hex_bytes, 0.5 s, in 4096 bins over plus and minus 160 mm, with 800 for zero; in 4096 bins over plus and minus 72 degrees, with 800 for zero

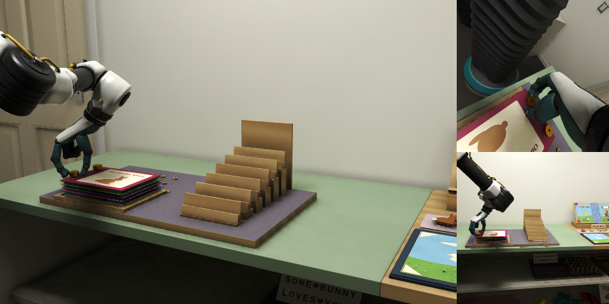R -384 320 1197, -1 100 0, -100 -1 0, 29, tips 15 25 124, 23 69 126, 6 69 125, -10 41 66, -21 39 60. Base. Camera 400, 0 23 97, 100 1 0

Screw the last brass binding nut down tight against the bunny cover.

8028068088027F888DD038098507F48007B97FA8007C780D800800800800800800800800800
